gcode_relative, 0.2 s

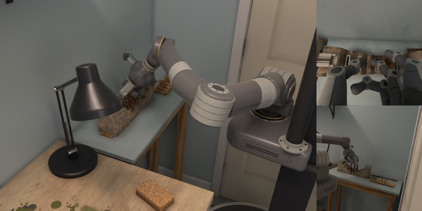R 614 133 986, 59 7 -80, 11 -99 -1, 13, tips 0 -25 176, 30 51 178, 0 12 179, -30 -25 119. Base. Camera -121 1131 1686, 43 -74 -52, -86 -51 3

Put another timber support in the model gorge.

G91 G1 X0.0 Y0.0 Z0.0 A0.0 B0.0 C0.0 S10.7
M100 (thumb) 0.0 1.3 0.0
